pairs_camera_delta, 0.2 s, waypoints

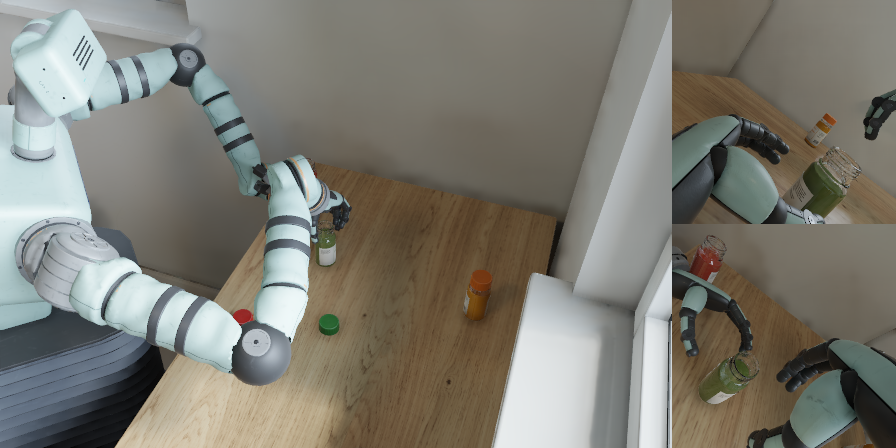R -17 10 1267, -1 75 66, 66 -49 57, 50, tips 12 8 104, 18 71 105, 4 70 105. L -34 5 1387, 27 74 -62, -96 18 -20, 62, tips 13 -2 104, 18 -77 105, 3 -76 105. Camera 997, 0 -74 -67

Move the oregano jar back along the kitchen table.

R: position x=-4 y=-31 z=+36 rotation rx=+0.6 ry=-3.3 rz=-3.0 grip=+1 thumb thumb_x=+0 thumb_y=+0 thumb_z=+0 index index_x=+0 index_y=+0 index_z=+0 middle middle_x=-1 middle_y=+0 middle_z=+0 | L: position x=+0 y=+0 z=+0 rotation rx=+0.1 ry=+0.0 rz=-0.1 grip=+1 thumb thumb_x=+0 thumb_y=+0 thumb_z=+0 index index_x=+0 index_y=-1 index_z=+0 middle middle_x=+0 middle_y=+0 middle_z=+0
